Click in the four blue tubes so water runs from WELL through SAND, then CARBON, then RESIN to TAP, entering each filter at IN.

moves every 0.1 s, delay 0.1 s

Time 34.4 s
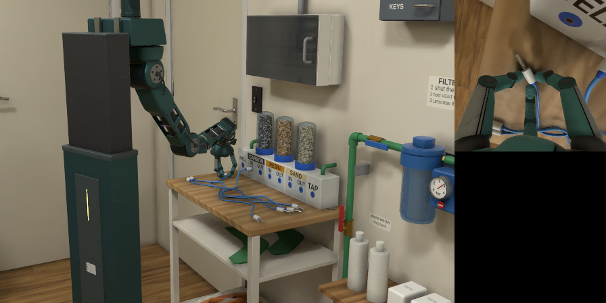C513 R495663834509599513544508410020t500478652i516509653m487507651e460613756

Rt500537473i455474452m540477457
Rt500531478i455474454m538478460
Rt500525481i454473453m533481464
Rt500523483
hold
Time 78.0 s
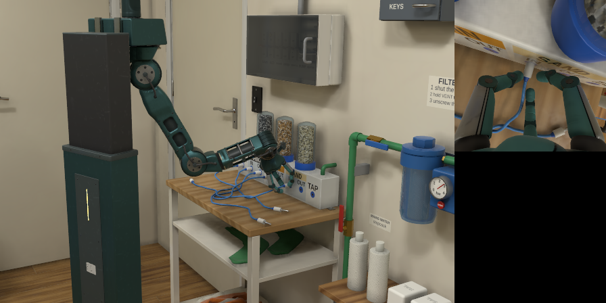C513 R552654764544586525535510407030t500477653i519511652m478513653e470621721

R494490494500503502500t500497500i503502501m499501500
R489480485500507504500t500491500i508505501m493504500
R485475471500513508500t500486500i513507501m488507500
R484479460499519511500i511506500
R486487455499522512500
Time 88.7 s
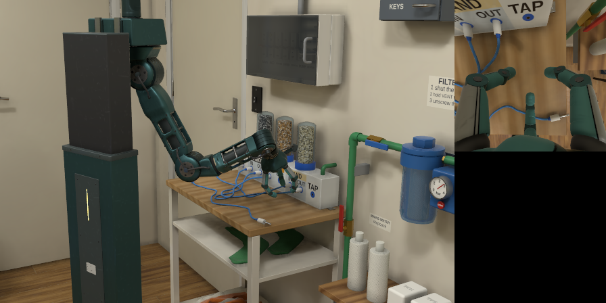C513 R546644720531592522492526404058t500462652i532518653m468519653e469621705

R461505454495527511500
R462507459496527510500
R468511467496525509500
R475514475496521508500
R483517485496516506500
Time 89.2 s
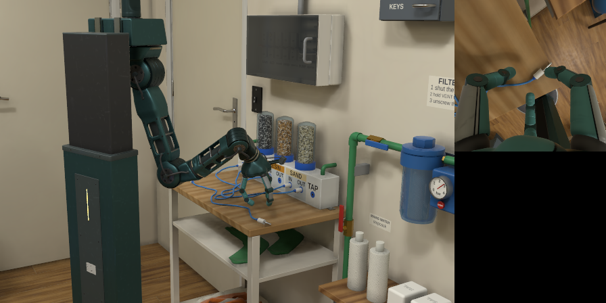C513 R528648699520598503446514417058t500462652i532518653m468519653e454626704

R489517491497511504500
R495511496498506502500
hold
hold
R500500501
hold
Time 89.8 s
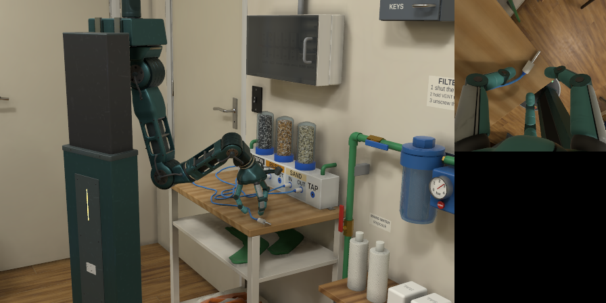C513 R524653695516599497435508425058t500462652i532518653m468519653e449628706

hold
hold
R500500501
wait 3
R503506499500505500500t500505500i495497500m505497500
R505512499500509500500
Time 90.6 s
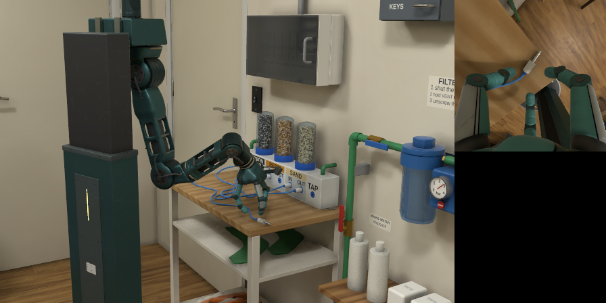C513 R524654695516599497434508425058t500463652i532518653m468519653e449628707

R505515499500510500500t500505500m505497500
R504514500500508500500t500505500i495497500m505497500
R502512500t500505500i495497500m505497500
R501510500500502500500t500505500i495497500m505497500
R500507500t500505500i495497500m505497500
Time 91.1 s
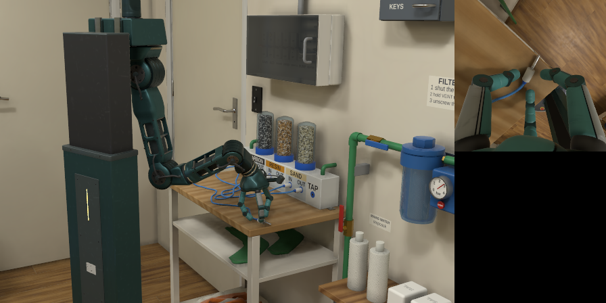C513 R526661695515599495425508434040t500471652i524514653m476514653e446628708

R500504500t500505500i495497500m505497500
R500503500t500505500i495497500m505497500
Rt500505500i495497500m505497500
R500502500t500505500i495497500m505497500
Rt500505500i495497500m505497500
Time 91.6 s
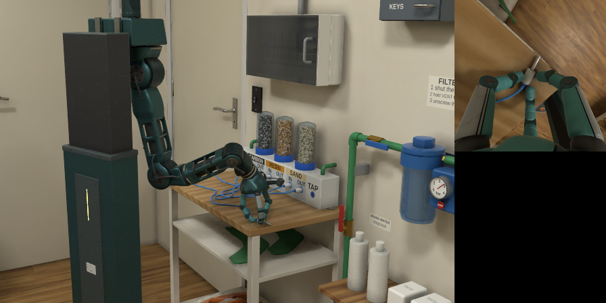C513 R526662695515599495425508434024t500479652i517510653m483510653e446629708

R500503500t500505500i495497500m504497500
R500505500t500499500i499499499m504498500
R500506500t500508497i490494495m508495496
R500507500t500524486i472484479m525485481
Rt500538474i460477461m537479464
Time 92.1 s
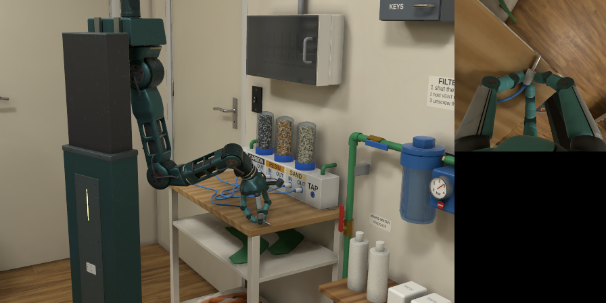C513 R525663695515599495425508435014t500481653i512507652m490506651e445629708

R501506499t500541468i460477457m539477458
Rt500540470i462478458
Rt500541470
hold
hold
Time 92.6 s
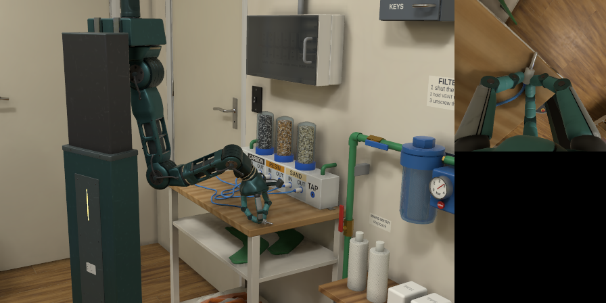C513 R526663695516599495425509434006t500480652i507504649m494504648e445629709

R502492501
R504476502
R511456507499498500500t500540473i465480463m534480464
R515445512500496500500t500535478i469482471m530483472
R522444520500492500500t500534479i471483473m528484474
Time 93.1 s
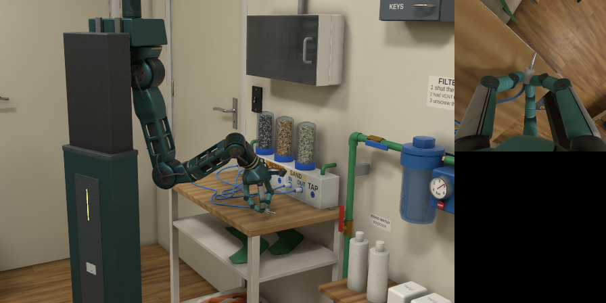C513 R528651697515599495426508433006t500480652i506504649m494503648e450628707

R529451526500488500500t500537476i468481468m531482469
R537465533499482501500
R541479537499476501500t500532481i473484476m526485477
R539494536499472500500
R533507531499471499500t500536477i469482470m530483471
